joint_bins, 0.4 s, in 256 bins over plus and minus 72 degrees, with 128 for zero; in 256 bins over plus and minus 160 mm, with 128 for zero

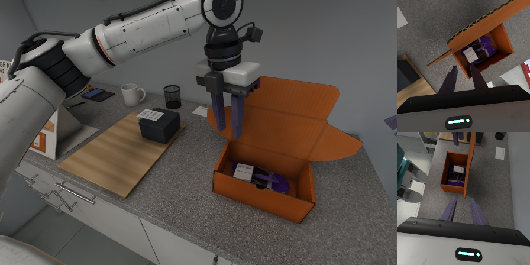R joints 108 40 -89 57 127 -96 -66, 561 -210 242, -1 56 -83, 100 2 0, 39. L joints 102 32 -79 91 100 -97 41, 495 114 182, 10 -14 -99, -35 -93 10, 40. Torso joints 371. Base. Head 25 38. Camera 148 37 443, 71 33 -62, 42 -91 0

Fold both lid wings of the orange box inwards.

127 127 128 127 128 129 126 79 124 152 141 130 138 131 65 79 129 128 128 128 128 128
